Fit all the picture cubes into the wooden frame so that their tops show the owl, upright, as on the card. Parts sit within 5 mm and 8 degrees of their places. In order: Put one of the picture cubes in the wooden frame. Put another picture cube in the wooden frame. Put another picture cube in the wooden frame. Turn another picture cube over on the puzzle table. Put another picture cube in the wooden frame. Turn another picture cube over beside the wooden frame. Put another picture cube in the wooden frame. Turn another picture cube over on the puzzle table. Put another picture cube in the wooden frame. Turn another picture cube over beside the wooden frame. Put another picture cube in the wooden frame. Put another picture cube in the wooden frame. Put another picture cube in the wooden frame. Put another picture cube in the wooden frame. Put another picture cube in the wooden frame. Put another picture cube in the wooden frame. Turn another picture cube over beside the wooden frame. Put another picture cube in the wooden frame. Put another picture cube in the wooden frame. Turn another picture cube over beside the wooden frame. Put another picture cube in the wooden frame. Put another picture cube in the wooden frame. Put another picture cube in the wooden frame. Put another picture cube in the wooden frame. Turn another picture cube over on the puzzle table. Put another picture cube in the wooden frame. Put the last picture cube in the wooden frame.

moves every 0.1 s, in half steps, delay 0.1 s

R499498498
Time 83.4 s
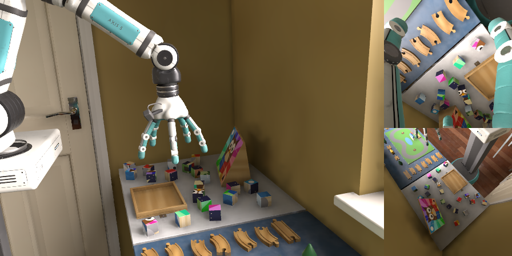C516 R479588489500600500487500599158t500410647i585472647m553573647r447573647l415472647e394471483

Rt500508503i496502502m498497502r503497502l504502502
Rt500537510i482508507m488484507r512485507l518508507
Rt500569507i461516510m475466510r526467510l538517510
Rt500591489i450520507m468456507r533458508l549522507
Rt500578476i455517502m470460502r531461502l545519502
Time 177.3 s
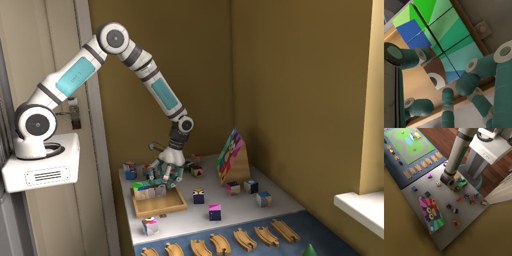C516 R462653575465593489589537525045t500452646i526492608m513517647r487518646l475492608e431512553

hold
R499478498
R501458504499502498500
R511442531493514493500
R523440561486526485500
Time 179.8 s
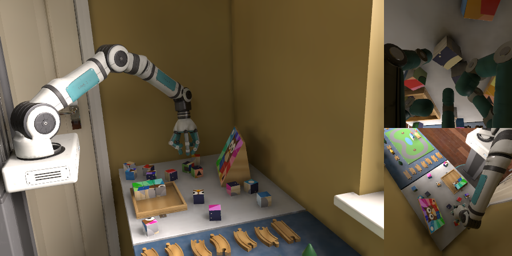C516 R484640632502597478557481420045t500453646i526492608m513518647r487518647l475492608e424529579

R500496486522584497500
R500506486523588502500
R500510486520590506500
R500512486518590510500
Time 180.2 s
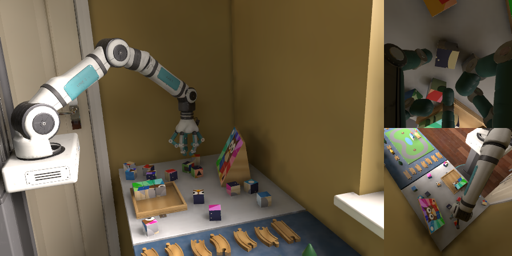C516 R484641630492600495498495400045t500453646i526492608m513518647r487518647l475492608e427524573

R500514486514588515500
R500514486513580516500
R500512488509560513500
R499508491507538510500
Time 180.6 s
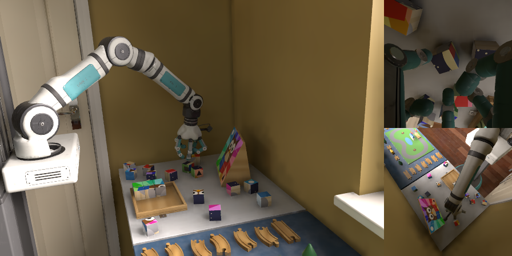C516 R484645628484598511444500417045t500453646i526492608m513518647r487518647l475492608e430523568

R498506494503518505500
hold
hold
hold
R497508499
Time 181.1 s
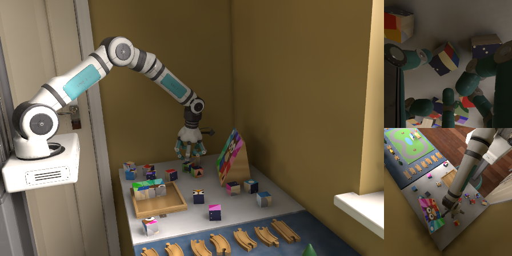C516 R484646628482597514438500422045t500453646i526492608m513518647r487518647l475492608e431523568

R496518501500500500500
R492532503
R493538504
R493534504
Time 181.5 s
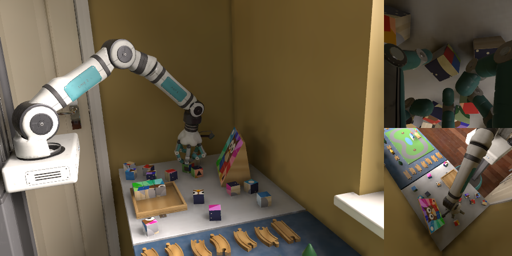C516 R483652628482597514438500422045t500453646i526492608m513518647r487518647l475492608e432527570

R495524503
R496512501
hold
hold
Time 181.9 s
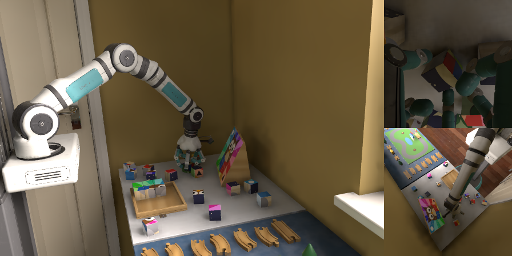C516 R483656629482597514438500422045t500453646i526492608m513518647r487518647l475492608e433529571

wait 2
Rt500513501
hold
Rt500514500
Rt500508499
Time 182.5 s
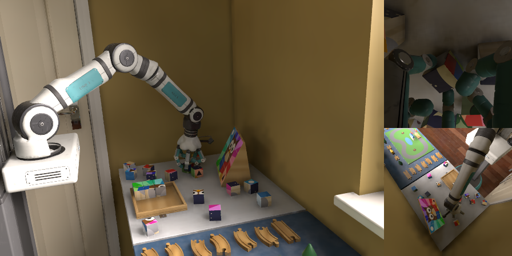C516 R483656629482597514438500422037t500465648i526492608m513518647r487519647l475492608e433529571

Rt500510498
Rt500512497r499498499
Rt500514496m500498499r499497498
Rt500514495m500495499r499494497
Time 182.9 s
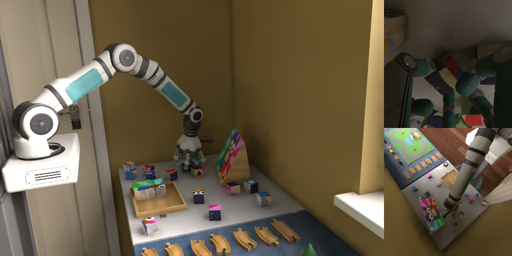C516 R483655629482597514438500422038t500470647i526492608m513521647r486521648l475492608e433529571

Rm500492498r499491496
Rt500512494m500488496r500488495
hold
hold
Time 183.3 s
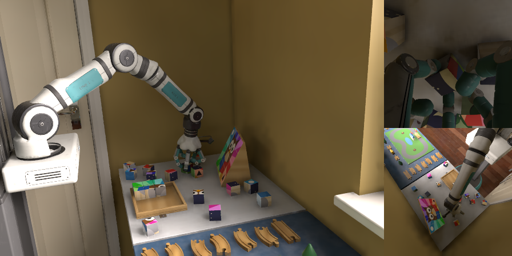C516 R483656629482597514438500422037t500469647i526492608m513520647r486520646l475492608e433529571

R499478498
R499454496
R499422484502498499500
R498406463504494499500
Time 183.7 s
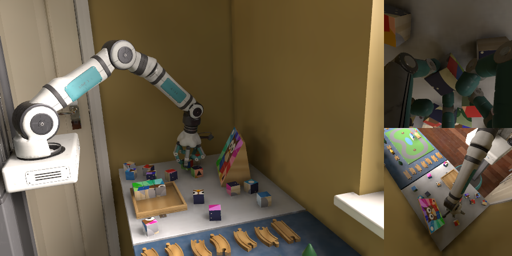C516 R483647628482597514438500421037t500469647i526492608m513520647r486520646l475492608e431523568

R499422429511478498500
R500458397518460495500
R500482395522448493500
R500490409524444489500
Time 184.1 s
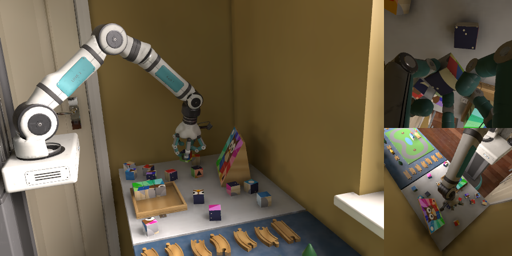C516 R483636610482596521460512409037t500469647i526492608m513520647r486520646l475492608e428511556

R498494420526444488500
R499496422527444487500
R499496422526444485500
R499496422525444484500
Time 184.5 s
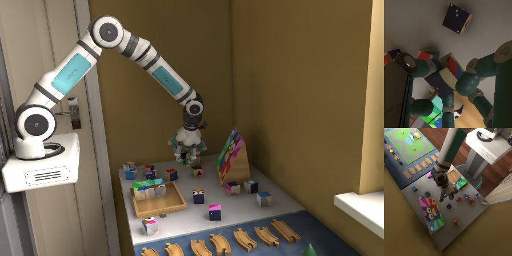C516 R483635592480592533506535406037t500469647i526492608m513520647r486520646l475492608e428506545

R499496422526444481500
R498498420527444480500
R498498420529446479500
R500498419530446476500
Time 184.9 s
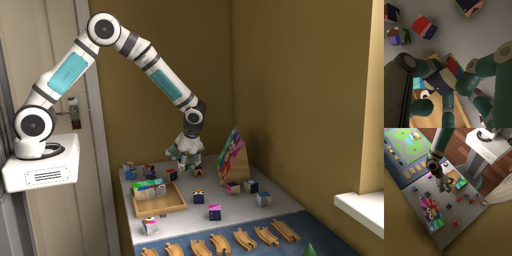C516 R483635578478588542542547422037t500469647i526492608m513520647r486520646l475492608e430505535

R498498417530444473500
R500500416529444471500
R498502413530444469500
R500502412533444466500
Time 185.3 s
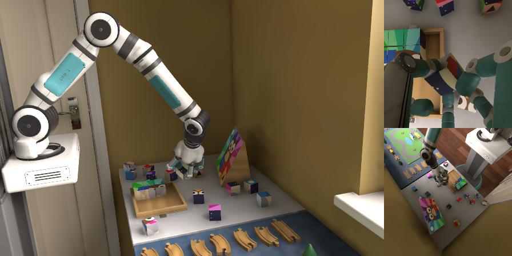C516 R484635561477582552577548458037t500469647i526492608m513520647r486520646l475492608e432506524

R499502410534444464500
R499504407534444461500
R498506406535446458500
R497508401534446456500
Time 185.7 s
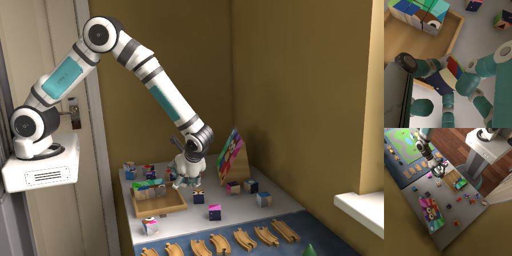C516 R484636541476574563596529503037t500469647i526492608m513520647r486520646l475492608e436510511

R497516390532450458500
R499528386528458463500
R499560415520474475500
R498584456508488487500
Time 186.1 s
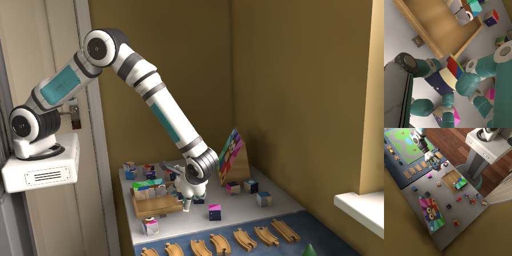C516 R484643520474566570594500534037t500469647i526492608m513520647r486520646l475492608e441521497

R498576487
R499548498
R498524501
R498510501
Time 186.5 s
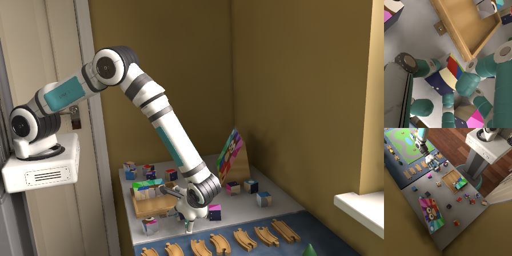C516 R484655518474566571593498536037t500469647i526492608m513520647r486520646l475492608e446530494

hold
hold
R498498501
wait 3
R498498501
hold
hold
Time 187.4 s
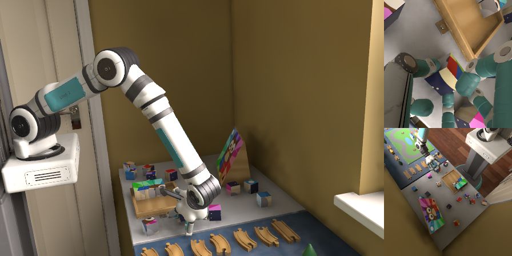C516 R484655518474566570593498536037t500469647i526492608m513520647r486520646l475492608e446530494

R498498501
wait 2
Rt500487499m502503500r498503500
Rt500490498m503505500r497505500
Rt500491497m504506500r496506500
Rt500487499m502503500r498503501
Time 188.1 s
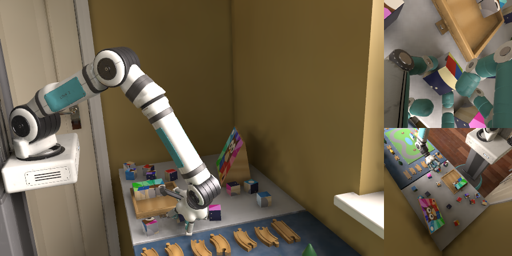C516 R484655518474566570593498536046t500460645i526492608m515522647r484522646l475492608e446530494

Rt500492501m500499500r500499501
Rt500496502m499497500r502497501
hold
Rm500498500
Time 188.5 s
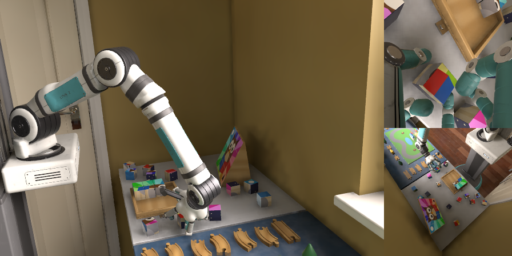C516 R484655518474566570593498536053t500452646i526492608m515523647r484522647l475492608e446530494

hold
hold
R503486491
R508472483496500498500
R507462488475500490500
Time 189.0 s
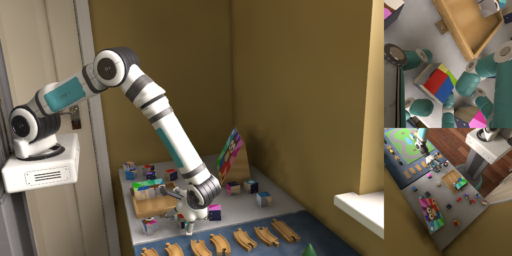C516 R485654517475567570593498536051t500453646i526492608m516521647r485521647l475492608e445528494

R503462501447500482500
R500466514430500477500
R496476519421500475500
R497480521429500475500
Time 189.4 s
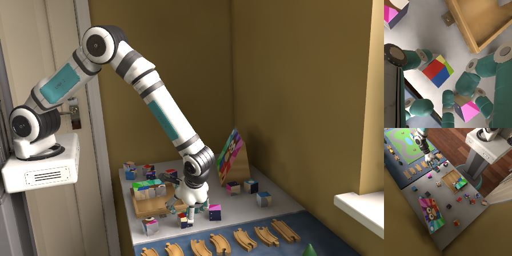C516 R486648517486591539593499536050t500453646i526492608m516521647r485521647l475492608e433507509

R498482518441500479500
R500488514460500486500
R501492509477500491500
R501494504491500497500
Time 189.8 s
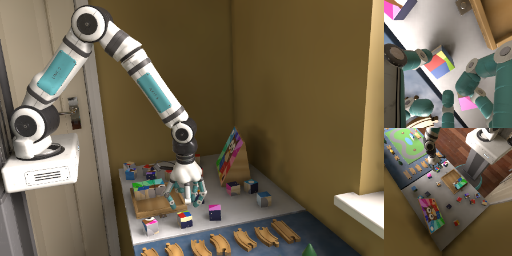C516 R486645519499600503593500536050t500453646i526492608m516521647r485521647l475492608e426500520

hold
hold
hold
hold
hold
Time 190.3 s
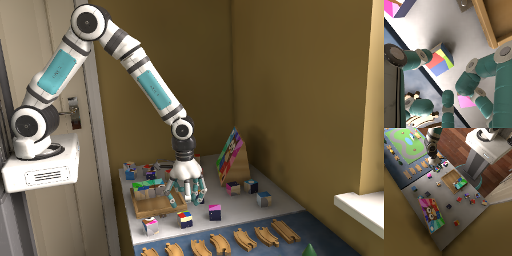C516 R486645520500600500593500536050t500453646i526492608m516521647r485521647l475492608e426500520

R498500497
hold
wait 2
R498508497
R497518492
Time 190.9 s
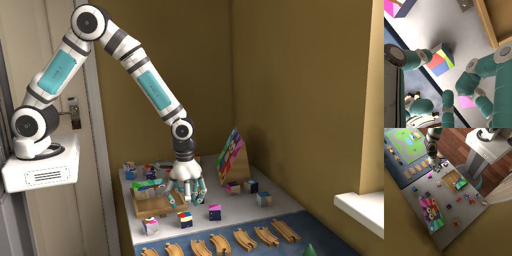C516 R486645519500600500593500536050t500453646i526492608m516521647r485521647l475492608e426500520

R498532489
R498538489499502498500
R496536493
R496524498500500500500
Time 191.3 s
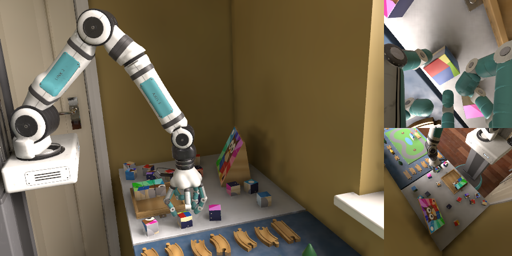C516 R486653517500600500593500536050t500453646i526492608m516521647r485521647l475492608e431504519

R497512499
hold
hold
hold
Rt500513501m498497500r502497500
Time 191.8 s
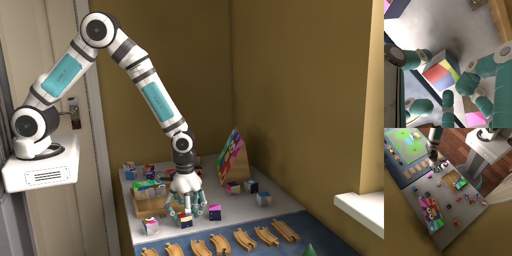C516 R486655518500600500593500536050t500453646i526492608m516521647r485521647l475492608e432505519

hold
Rt500514500m498497500
Rt500508499
Rt500507499
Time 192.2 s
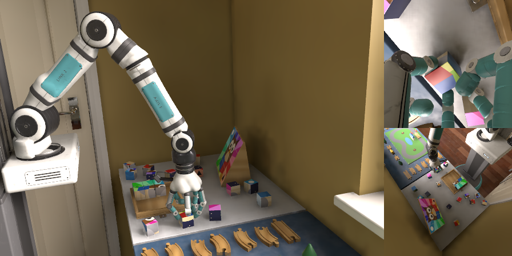C516 R486655518500600500593500536038t500466647i526492608m514519647r486519647l475492608e432505519

Rt500509498m498497499r501497499
Rt500511497m498496498r502496498
Rt500513496m497494497r502494497
Rt500513495m497492497r502493496
Rt500513494m497490496r503491496
Rt500513493m498488495r503489495
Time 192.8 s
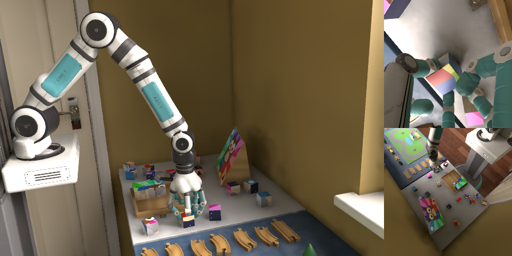C516 R486655518500600500593500536037t500469647i526492608m513521647r486520647l475492608e432505519

hold
R499496498
R499482498
R497460499
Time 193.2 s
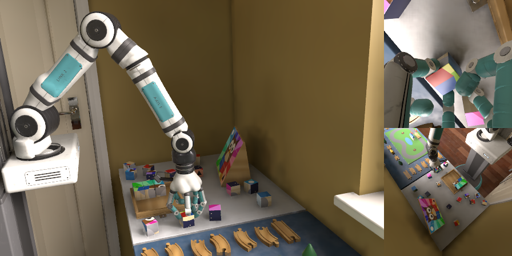C516 R486654517500600500593500536036t500469647i526492608m514519647r487520646l475492608e431505519

R492428505500498500500
R481408515503490501500
R461422532508468502500
R442452550513448501500
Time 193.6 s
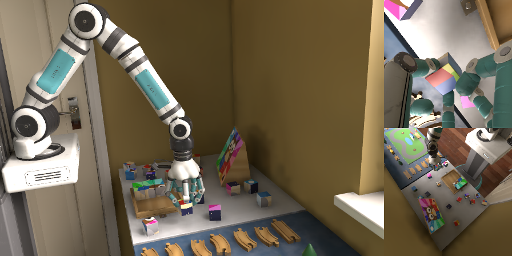C516 R483639520500600501591499541036t500469647i526492608m514519647r487520646l475492608e419495520

R438476555517436501500
R440488551519434500500
R441494548519434497500
R439496549520434494500
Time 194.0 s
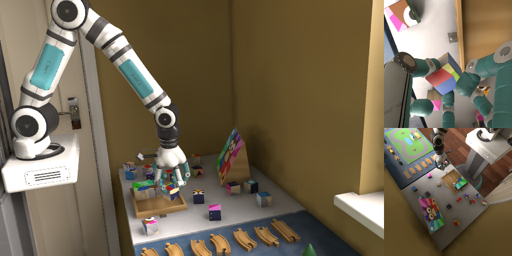C516 R470634531497599512563492577036t500469647i526492608m514519647r487520646l475492608e410490522

R441496548522434493500
R442498547521434491500
R444500549521436489500
R444502549521438489500
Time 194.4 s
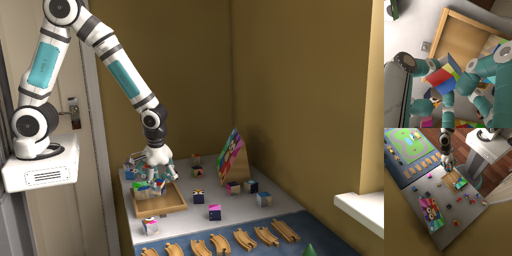C516 R458634542494597524520477595036t500469647i526492608m514519647r487519646l475492608e405488523

R441504548520442487500
R439510549519448485500
R450516540513466491500
R467516526507484496500
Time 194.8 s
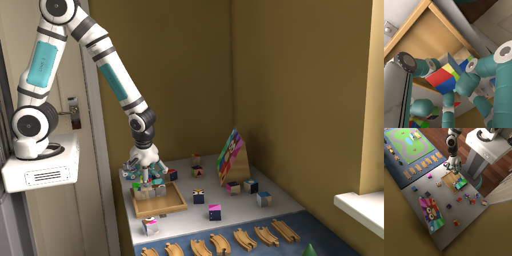C516 R445636553491593534480464591036t500469647i526492608m514519647r487519646l475492608e404488525

R483510511
hold
hold
hold
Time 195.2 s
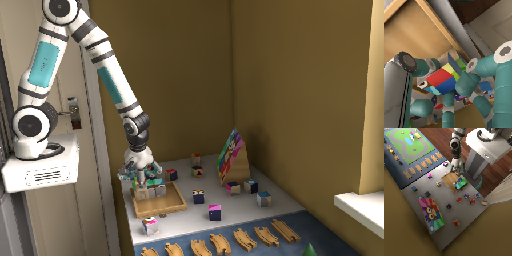C516 R442638556490593536476463590036t500469647i526492608m514519647r487519646l475492608e405488526

hold
R499510498503500501500
R500522500504498502500
R502536499
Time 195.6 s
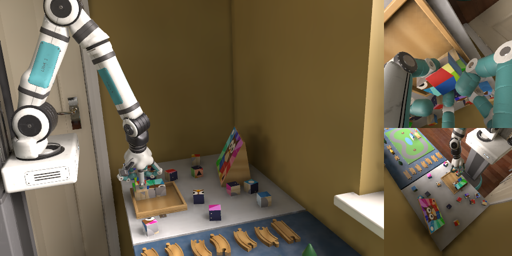C516 R442640556489592537476462589036t500469647i526492608m514519647r487519646l475492608e408489526

R501546497501500502500
R497546499
R496536501
R494522502
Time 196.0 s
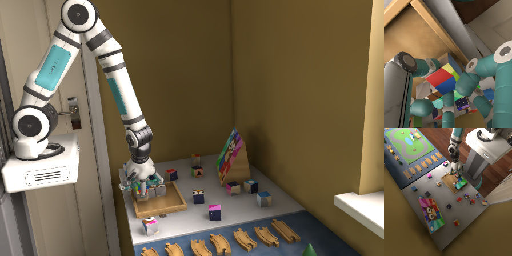C516 R442650556488592537476461589036t500469647i526492608m514519647r487519646l475492608e418495528

R492512503
R492506503
R496504501
hold
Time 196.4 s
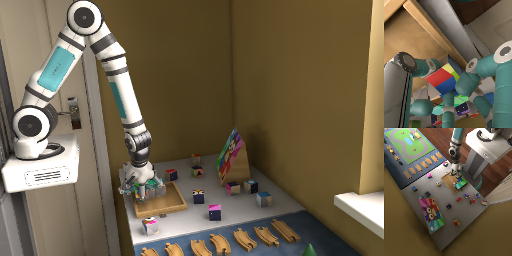C516 R441652557489592537476461589036t500469646i526492608m514519647r487520646l475492608e420496529

hold
Rt500489500m502502500r498502500
Rt500487500m503504500r497504500
Rt500487499m504505500r496505500
Rt500488500m502503500r498503500
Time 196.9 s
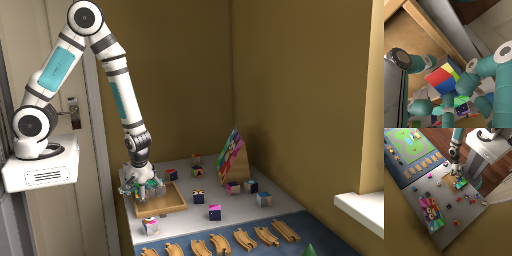C516 R441652557489592537476461589049t500457646i526492608m516522647r485522646l475492608e420496529

Rt500497500m499500500r501500500
Rt500500501m499498500r501498500
Rm499498500
hold
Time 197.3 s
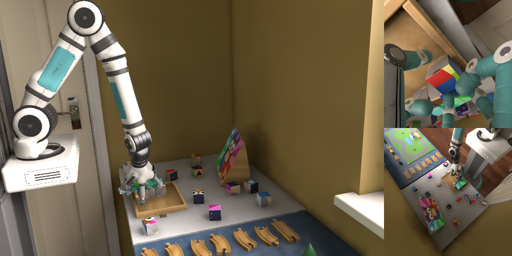C516 R441652557489592537476461589051t500454647i526492608m516522647r485522646l475492608e420496529

hold
hold
R498498501
R496496505
R495494510
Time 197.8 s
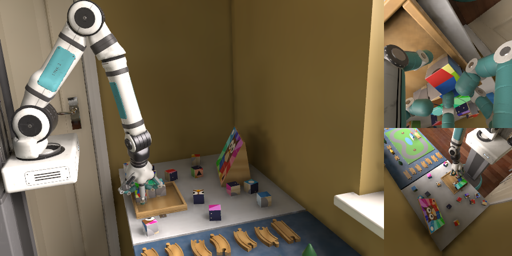C516 R441652557489592537476461589050t500454647i526492608m516522647r485522646l475492608e420496529

R494486513t500499500
R497458514
R504432517
R527436552497502499500
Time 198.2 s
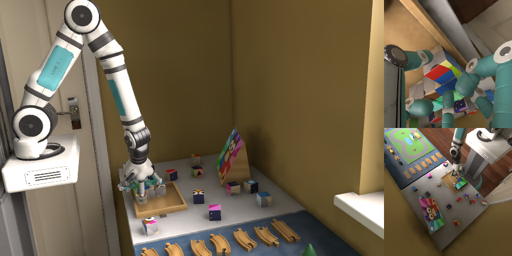C516 R441646560489592537476461589050t500454647i526492608m516521647r485522646l475492608e411491529

R550460594493504500500
R563480619488508500500
R567490624486510500500
R567494624486512500500
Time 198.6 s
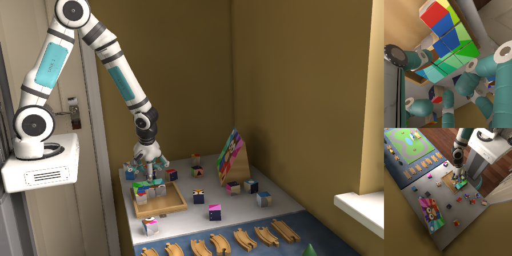C516 R451638580490595531480468592050t500453647i526492608m516521647r485522646l475492608e410492540

R567498624484514498500
R566500622484514498500
R566502622483514497500
R566502622483514497500
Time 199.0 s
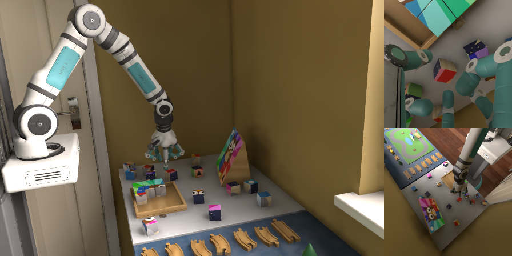C516 R465639606493598519488480597050t500453647i526492608m516521647r485522646l475492608e416502556

R566504622485512495500
R564506616487512494500
R560508609487512494500
R555508598488510496500
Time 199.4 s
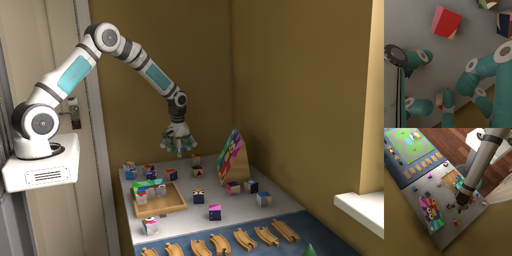C516 R479640632497600507496492600050t500453647i526492608m516521647r485522646l475492608e423518572

R549508590491508497500
R544506581495506496500
R541508574498504497500
R535508561
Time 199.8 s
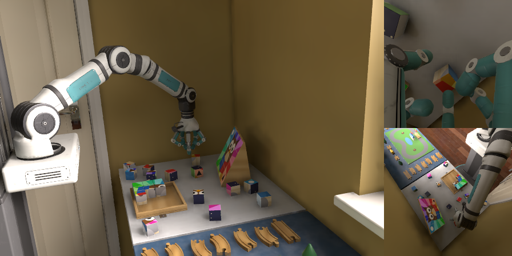C516 R489643651499600500501500600050t500453647i526492608m516521647r485522646l475492608e427539583

R523508542
R513504523502502499500
hold
R500498500
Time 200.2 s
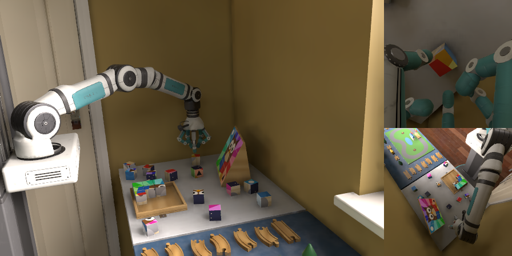C516 R493645659500600500502500600050t500453647i526492608m516521647r485522646l475492608e429550586

hold
hold
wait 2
R499496496
hold
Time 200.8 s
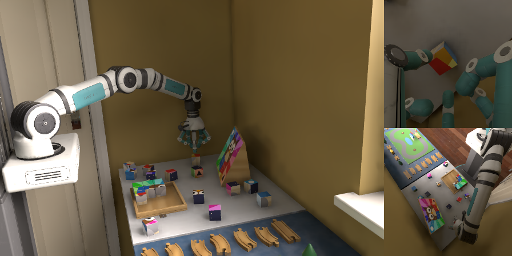C516 R493645659500600500502500600050t500453647i526492608m516521647r485522646l475492608e429550586

hold
R498496497
hold
hold
R498506497
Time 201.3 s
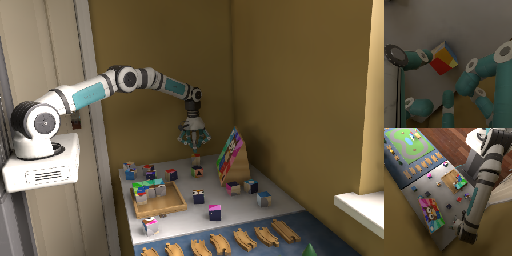C516 R493645659500600500502500600050t500453647i526492608m516521647r485522646l475492608e429550586

R498516497
R497528495
R498538494
R498536494
